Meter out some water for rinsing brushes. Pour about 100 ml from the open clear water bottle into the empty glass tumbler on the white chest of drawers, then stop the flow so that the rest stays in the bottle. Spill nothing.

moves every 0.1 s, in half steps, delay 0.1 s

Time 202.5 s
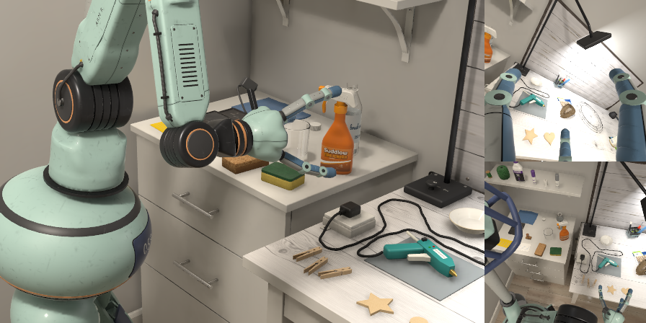C524 R532631573586507550551490414142t500418647i571541647m429541647e462550579

hold
R500502502
R503504506500498502500
R511510513501496508500
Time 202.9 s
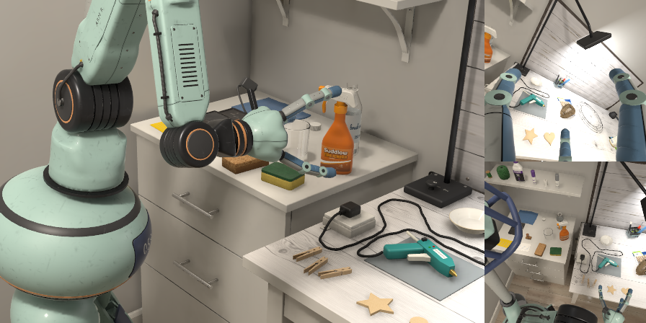C524 R532632573586507551551490415142t500418647i571541647m429541647e462550579

R518518524503494512500
R523526532502490516500
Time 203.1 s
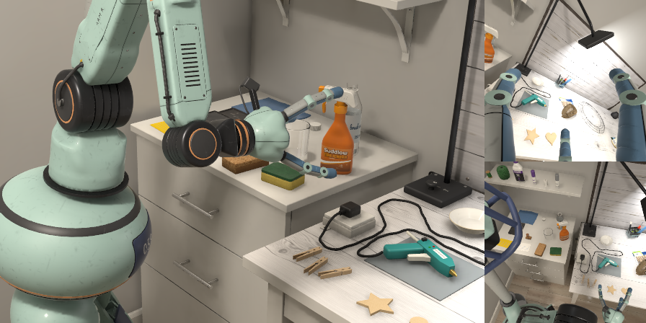C524 R534633575585510552553493415142t500418647i571541647m429541647e463550579

R526532541502488520500
R532536549502488526500
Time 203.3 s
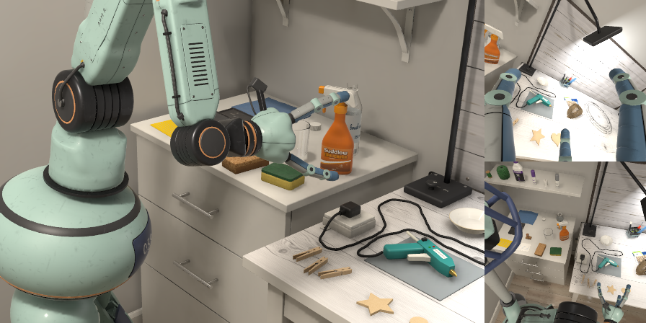C524 R536636579582515556557497418142t500418647i571541647m429541647e465550580

R534542561499486530500
R536544568497486532500
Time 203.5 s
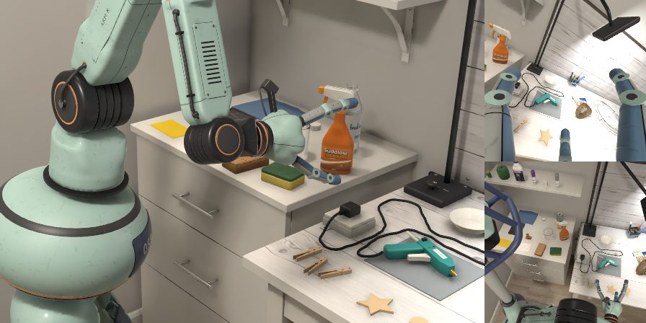C524 R540641585577523560561504421142t500418647i571541647m429541647e467551583

R535548574497486534500
R535550580495488536500
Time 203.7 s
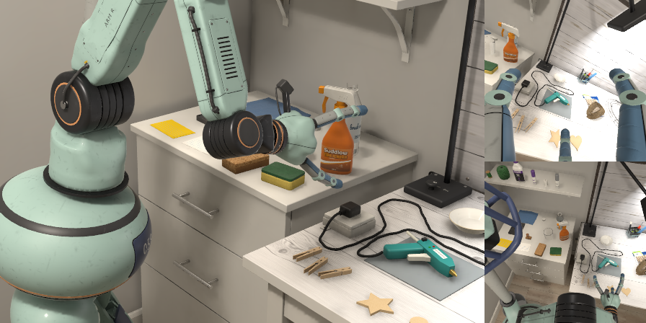C524 R544646593570532564564511424142t500418647i571541647m429541647e470551586

R536550586490490537500
R535548594487492535500
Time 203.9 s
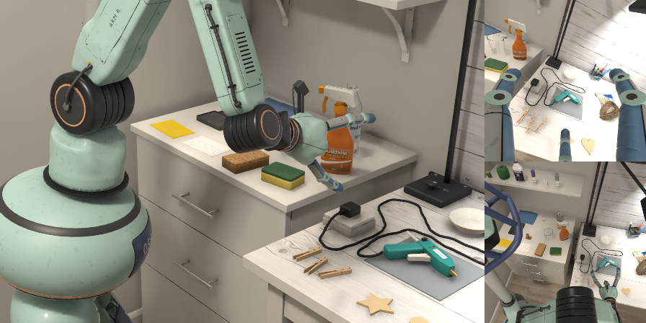C524 R547652602562543566566518427142t500418647i571541647m429541647e473551590

R535544598483494533500
R535538600481496530500
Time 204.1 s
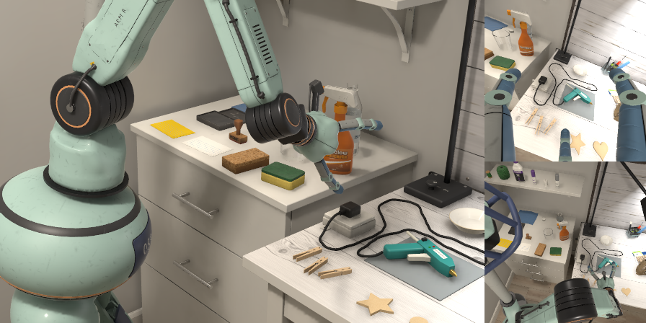C524 R551658612554554565565522428142t500418647i571541647m429541647e475551595

R534532606479500526500
R532524607478502520500
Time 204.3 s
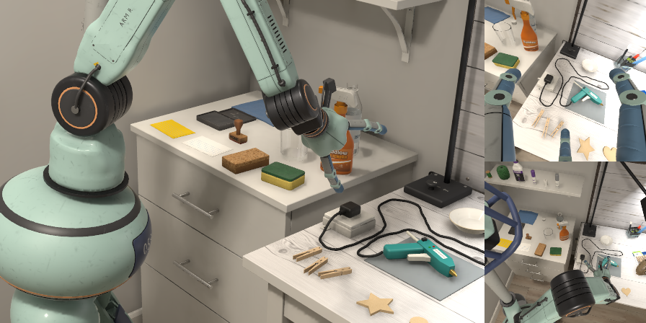C524 R555662623547564561564524427142t500418647i571541647m429541647e476551601

R530514613479504514500
R527504617479508508500
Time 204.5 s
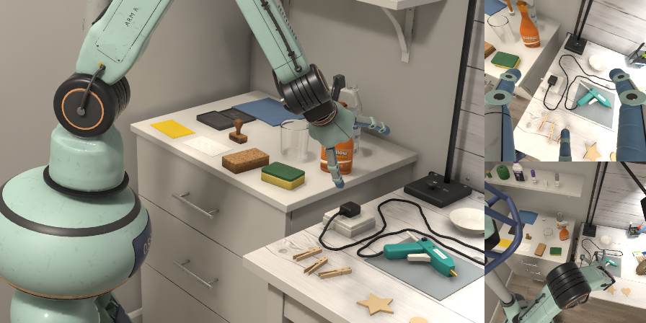C524 R558665636542572555561522424142t500418647i571541647m429541647e477551607

R521498620482510502500
R510494624484510499500
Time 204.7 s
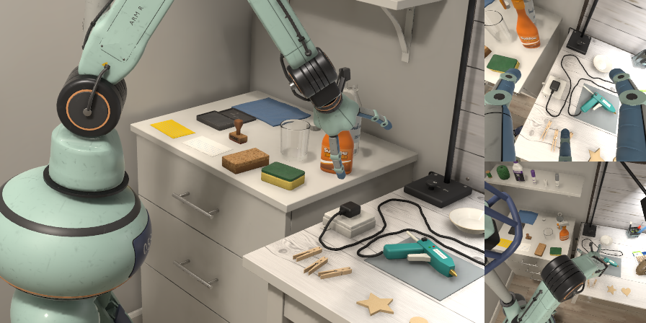C524 R561665648542577548558517421142t500418647i571541647m429541647e477551613

R500494627486510497500
R488494629489510493500
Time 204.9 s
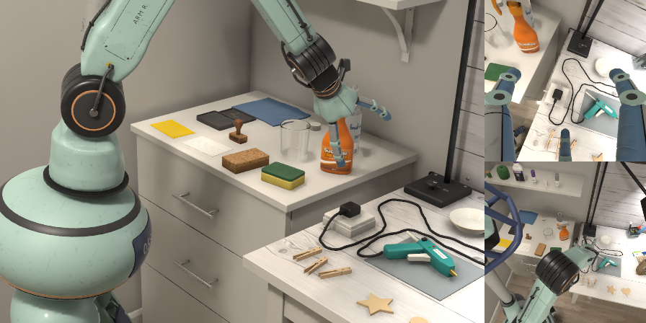C524 R561665662545579541555512417142t500418647i571541647m429541647e476552620

R476496626493508491500
R468494622495508489500
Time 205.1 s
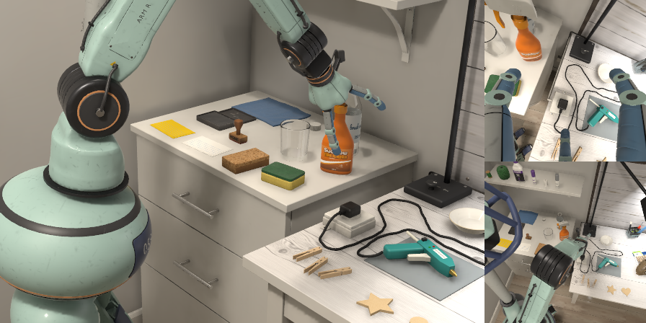C524 R560665676548580537552507415142t500418647i571541647m429541647e475552626

R463490617497506488500
R457486610499506486500
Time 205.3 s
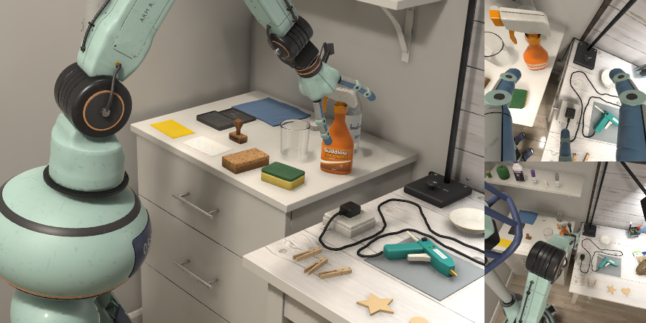C524 R556664688552578533550503413142t500418647i571541647m429541647e474553632

R454482606501504486500
R451480596503504486500
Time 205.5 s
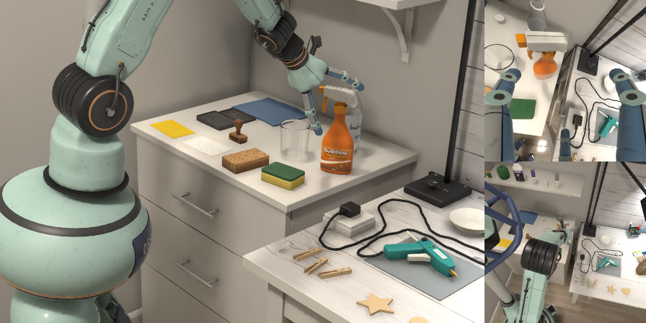C524 R551663700557575532548501412142t500418647i571541647m429541647e472553637

R452480584505504486500
R453480574507502487500
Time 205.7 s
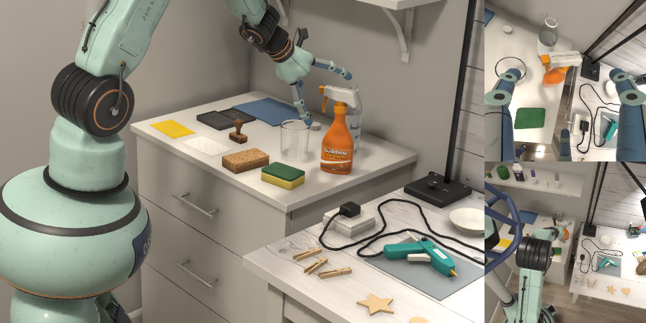C524 R546660710562572532547499412142t500418647i571541647m429541647e469554642

R456480566507500487500
R463482555505500490500
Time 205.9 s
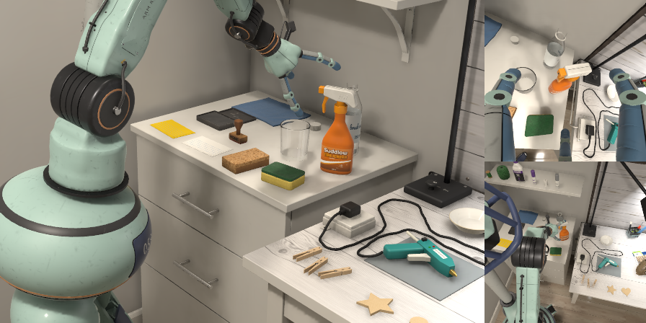C524 R540658718565568533546499411142t500418647i571541647m429541647e467554645

R468486543505500492500
R475488530505500494500
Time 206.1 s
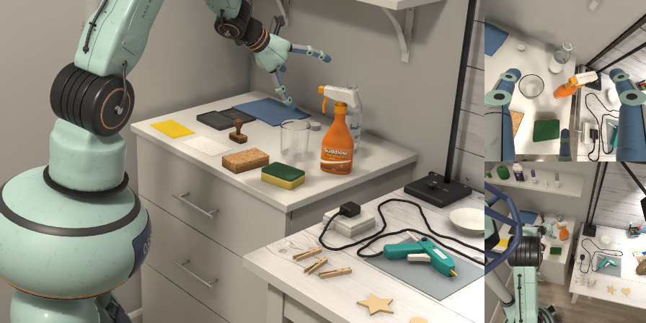C524 R537656724568565534546499411142t500418647i571541647m429541647e465554647

R484492519504500496500
R491496511
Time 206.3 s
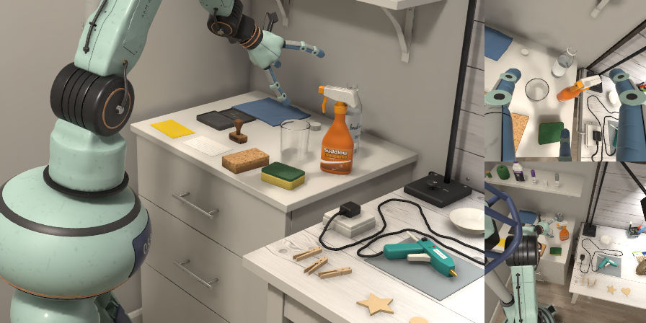C524 R534655727569563535546500411142t500418647i571541647m429541647e464554648

hold
hold
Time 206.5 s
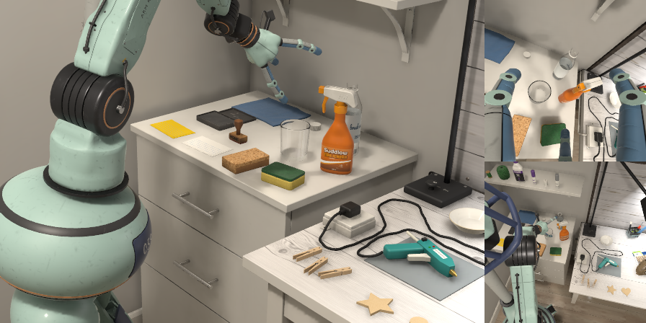C524 R533655728569563536546500411142t500418647i571541647m429541647e464554648

hold
R504504504500504498500
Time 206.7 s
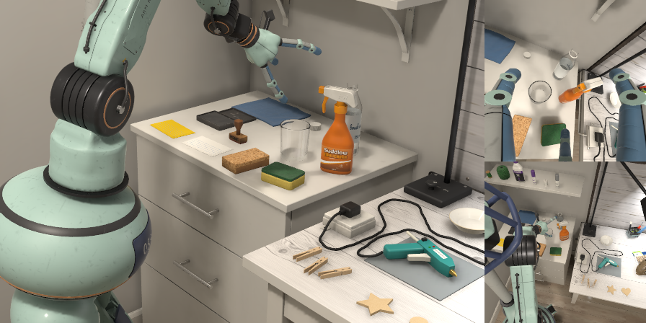C524 R533655727569563536546500411142t500418647i571541647m429541647e464554648

R507510511500508498500
R512516521500512496500
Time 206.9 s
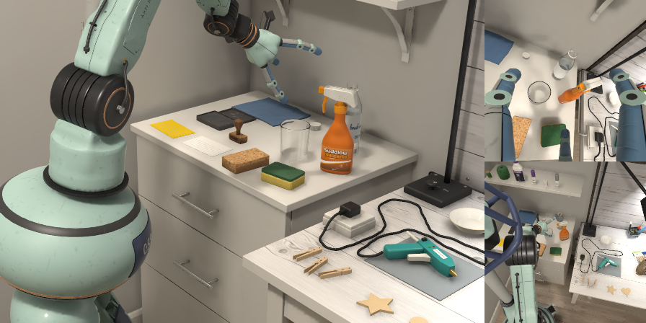C524 R534656728571562534543500410142t500418647i571541647m429541647e465556650

R519520530501516494500
R528528541501524494500
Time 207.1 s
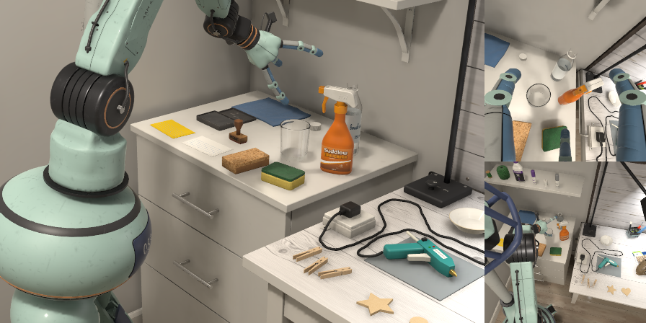C524 R536658731574561530538499407142t500418647i571541647m429541647e466559655

R536532550501530492500
R541534556501534488500
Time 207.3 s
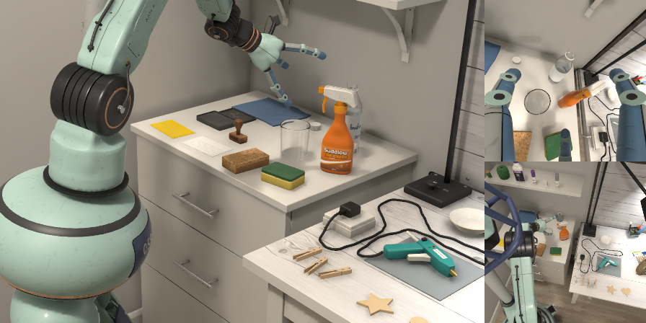C524 R540661736578559521527499404142t500418647i571541647m429541647e468565663

R547530555501536486500
R550524547501536486500
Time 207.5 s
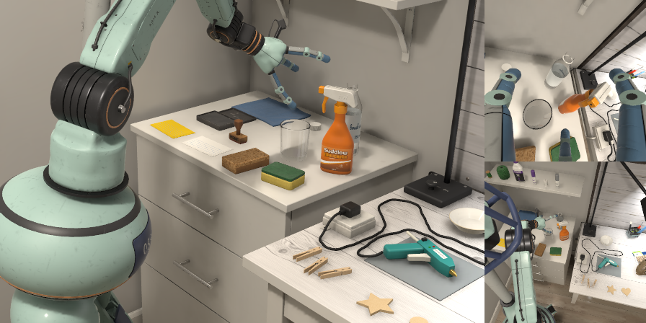C524 R545664742583555510514498401142t500418647i571541647m429541647e469575672

R551518539503532486500
R546512528503524488500
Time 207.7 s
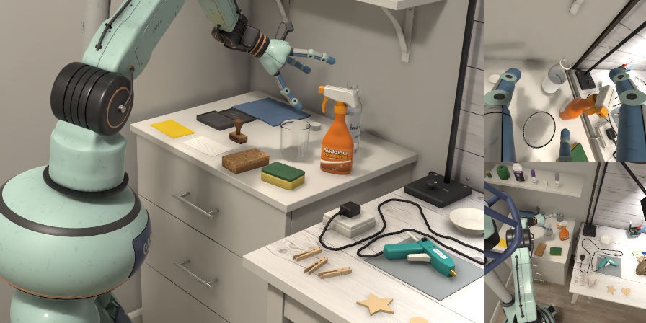C524 R551667746586551500501498400142t500418647i571541647m429541647e471585679

R538508520503520490500
R527504511503514494500
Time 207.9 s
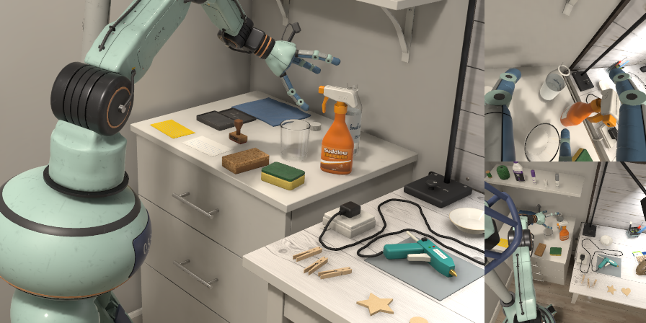C524 R555667748587549494493499400142t500418647i571541647m429541647e472592683

R518504506500508496500
R510502501
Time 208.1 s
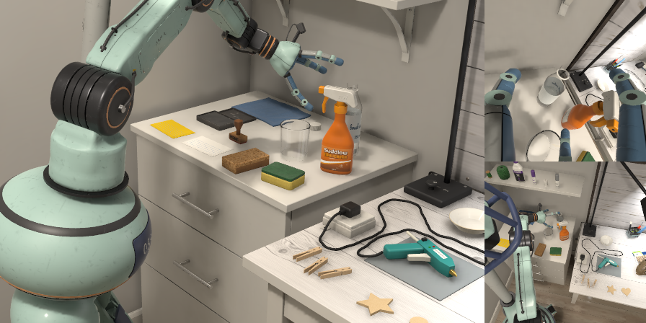C524 R557668749587548491490500401142t500418647i571541647m429541647e473595684

R504500500500500498500
R500498500
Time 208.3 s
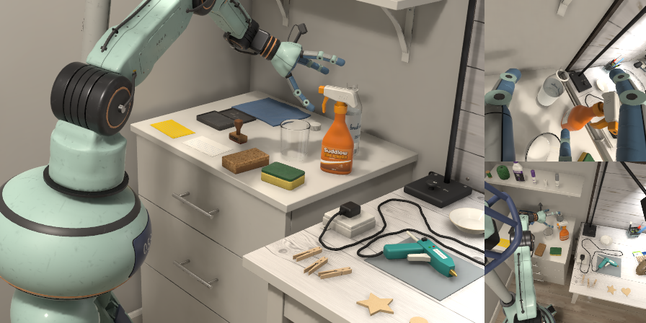C524 R558668749588547490489500401142t500418647i571541647m429541647e473596685

hold
hold
hold
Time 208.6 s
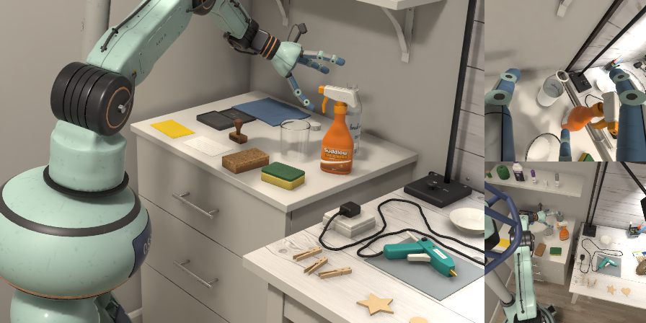C524 R557668749588547491490500401142t500418647i571541647m429541647e473596685

R506504499
R516510498
R528518497
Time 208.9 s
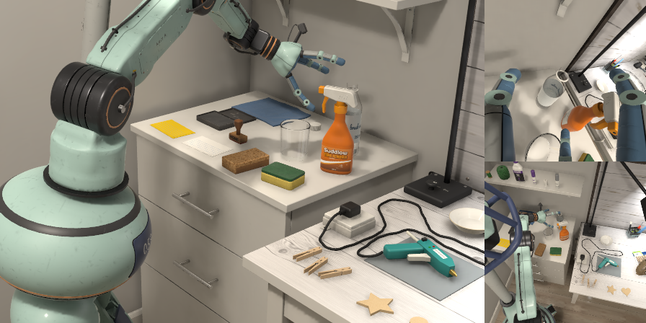C524 R558668749588547491490500401142t500418647i571541647m429541647e474597685

R537526495500502500500
R547536492
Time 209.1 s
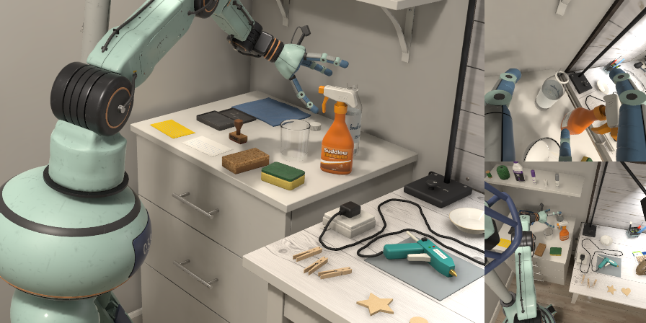C524 R562671748588547490489500401142t500418647i571541647m429541647e476600685

R549542491
R547548492
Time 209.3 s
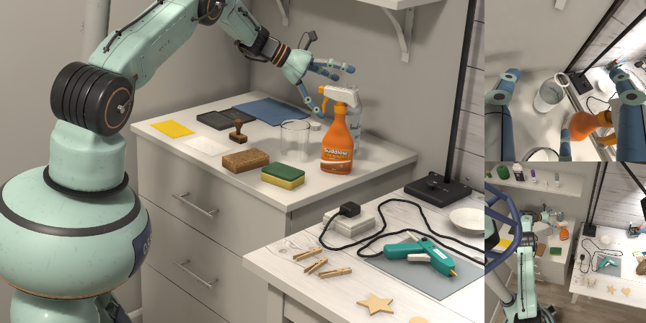C524 R567675747588547489488499401142t500418647i571541647m429541647e479605685

R543552494
R537554495500502498500
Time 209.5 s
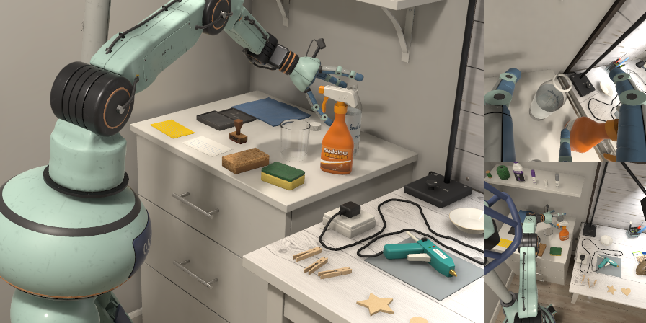C524 R572680747587547489488500401142t500418647i571541647m429541647e481611686

R530556497
R522552496
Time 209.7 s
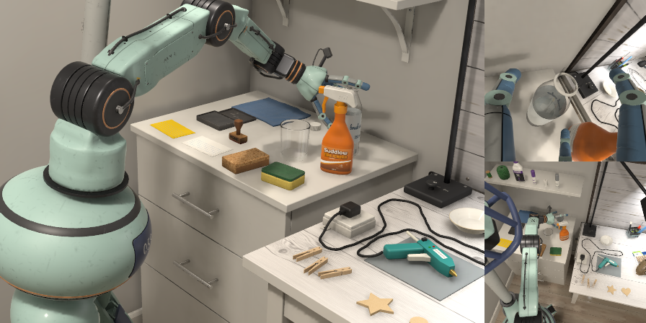C524 R576686746588547488487499401142t500418647i571541647m429541647e483619686

R516546498
R512538499
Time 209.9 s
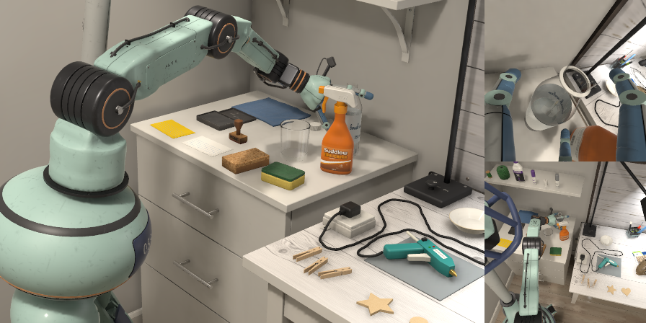C524 R578692746588547488487500401142t500418647i571541647m429541647e484624686

R506528499
R504518500
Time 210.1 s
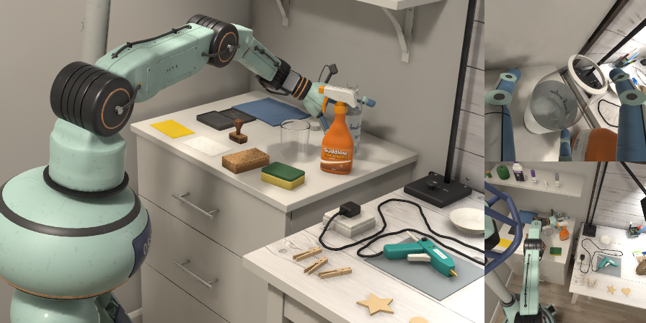C524 R579696746588547488487500401142t500418647i571541647m429541647e484627686

R502510500
hold
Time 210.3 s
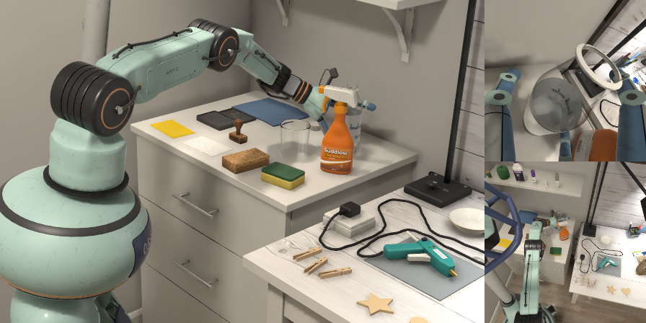C524 R580697746588547489487500401142t500418647i571541647m429541647e484629686

hold
hold
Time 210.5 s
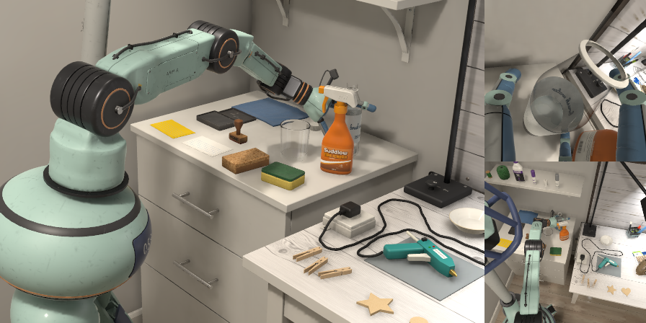C524 R580697745588547489487500401142t500418647i571541647m429541647e484629686

Rt500500499i497498500m503498500
Rt500517505i484491505m516491505
Rt500523507i484491505m516491505
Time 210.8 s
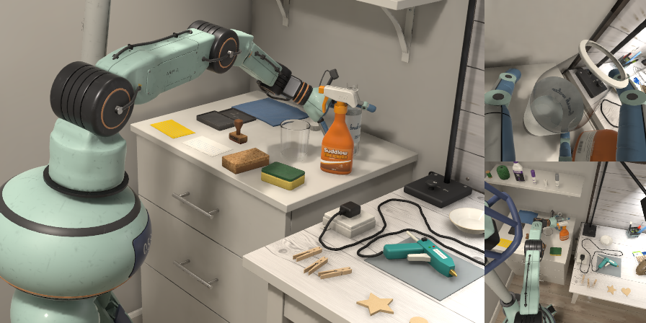C524 R580697745588547489487500401137t500422648i566538648m434538648e484629686

Rt500523506i484491504m516491504
Rt500524503i484491502m512493501
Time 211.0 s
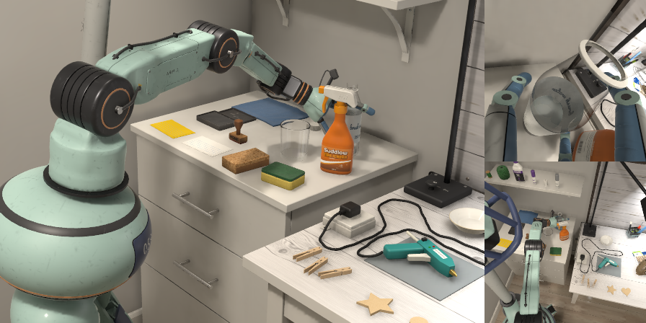C524 R580697745588547489487500401109t500440653i555532651m445532651e484629686

Rt500524501i484491501m509495500
Rt500524499i486492500m507496499
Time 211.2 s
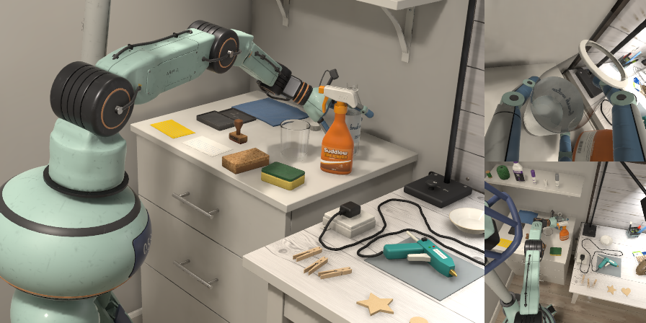C524 R580697746588547489487500401086t500455654i545526652m452528652e484629686

Rt500523497i490494499m507496499
Rt500524495i492495499m507496499
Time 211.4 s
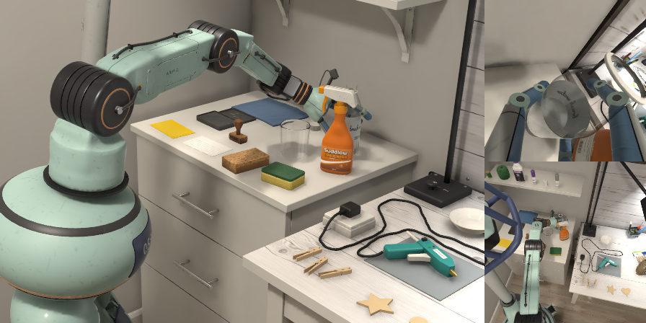C524 R580697745588547489487500401073t500465654i538523652m455528651e484629686

Rt500525493i490493498m508493499
Rt500525492i489489497
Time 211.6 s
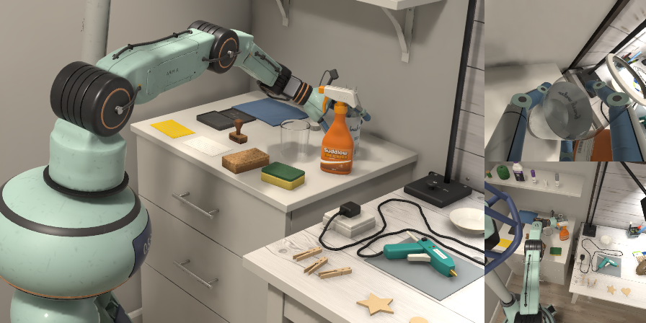C524 R580698745588547489487500401069t500469653i536524651m456531650e484629686

Rt500525492i490488498
Rt500525491i494489499
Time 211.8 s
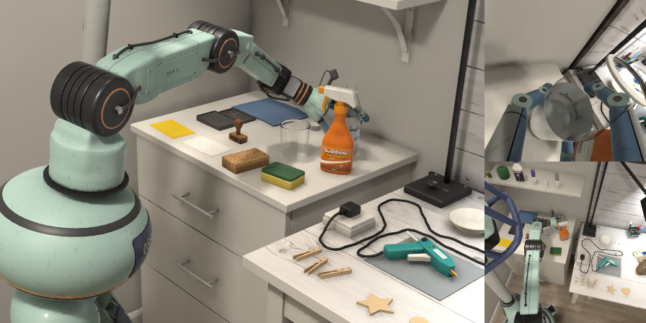C524 R580698745588547489487500401066t500470652i532522649m456532650e484629686

R500496500i497490500m505488500
R500492502502500500500
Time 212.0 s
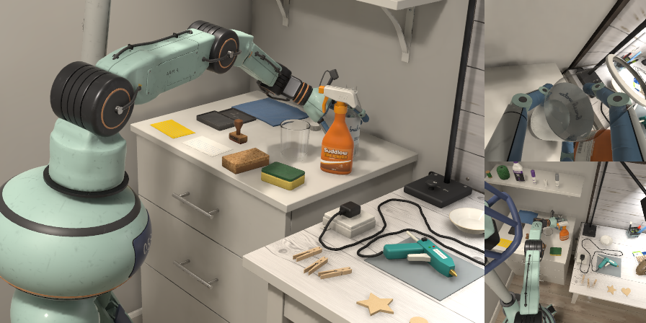C524 R580697745588547489487500401066t500471652i533522649m457532650e484629686

R495484508506500501500
R489476513508500499500
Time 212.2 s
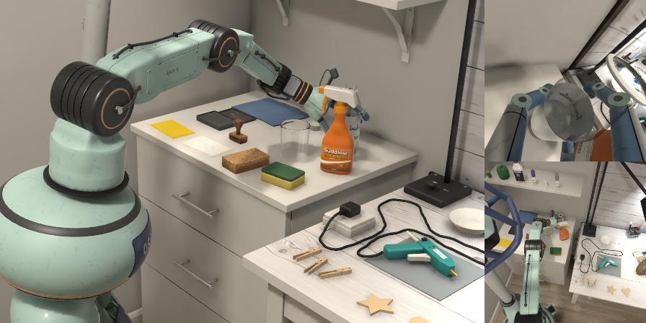C524 R579696746588547490487502401066t500471652i534522650m457532650e484627686

R482464520514500497500
R477458528518502498500
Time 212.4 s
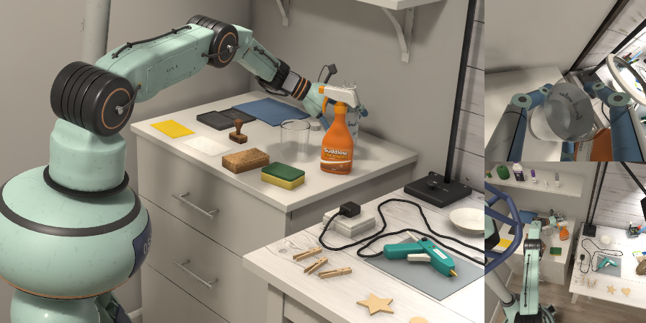C524 R577693748588546492487507401066t500471652i534522650m457532650e483623687

R475454532524504498500
R473458532528508501500
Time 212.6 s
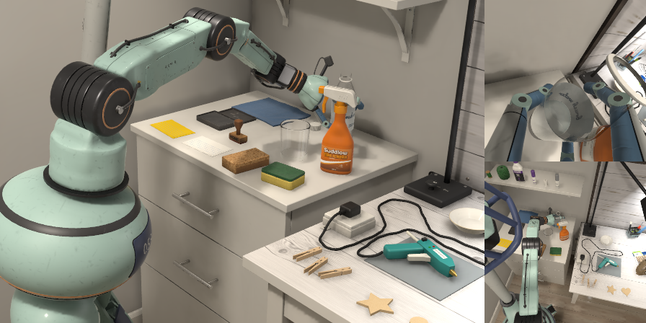C524 R575688752589546495486515402066t500471652i534522650m457532650e481620687

R471464529528512501500
R473472526530516501500
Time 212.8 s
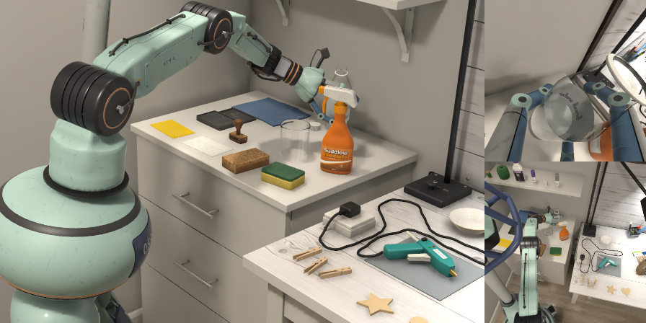C524 R572684755588547496482526405066t500471652i534522650m457532650e479617688

R478484518528520503500
R481488514528522505500
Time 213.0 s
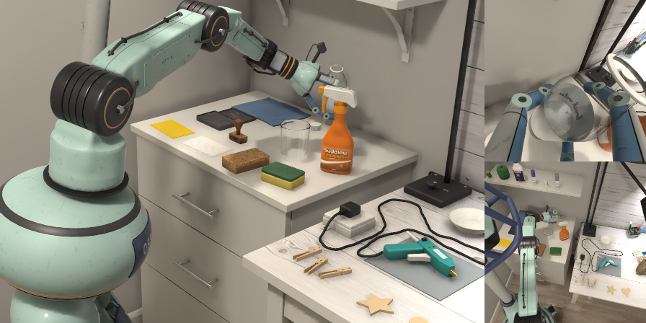C524 R569682757587548495475536410066t500471652i534522650m457532650e478618689

R483492508528522507500
R483492506529522509500
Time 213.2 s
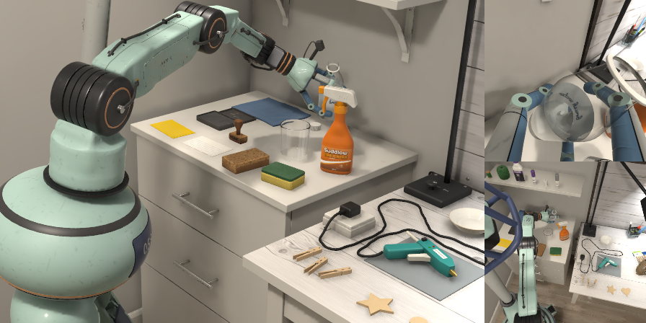C524 R567681758586551492466544417066t500471652i534522650m457532650e477619690

R483494506527520509500
R483492506527520511500
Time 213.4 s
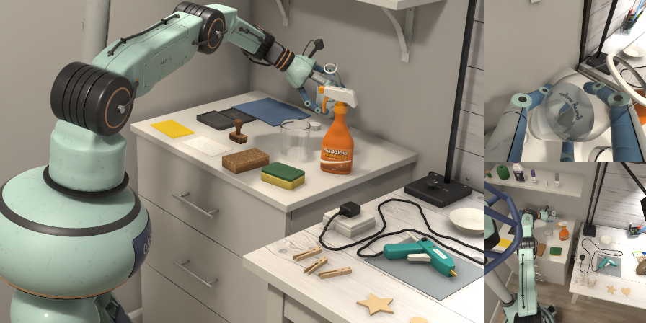C524 R565681759583555491459551425066t500471652i534522650m457532650e476619690

R485492507529520513500
R485492507529520513500
